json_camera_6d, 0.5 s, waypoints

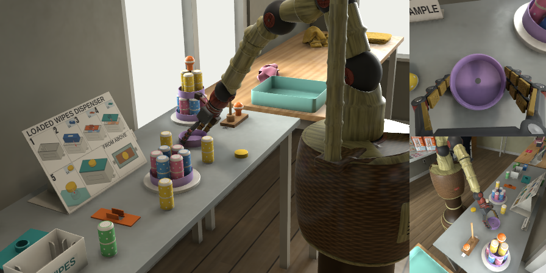R -49 -1 2232, -46 61 65, 58 -35 74, 115. Camera 901, -5 -92 -39
{"arm": {"position": [-0.049, -0.001, 2.232], "rotation": [-0.675, -0.712, 0.194, 0.579, -0.348, 0.737], "gripper": 0.115}}

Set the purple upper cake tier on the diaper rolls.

{"arm": {"position": [-0.052, -0.046, 2.197], "rotation": [-0.681, -0.708, 0.189, 0.570, -0.349, 0.744], "gripper": 0.113}}
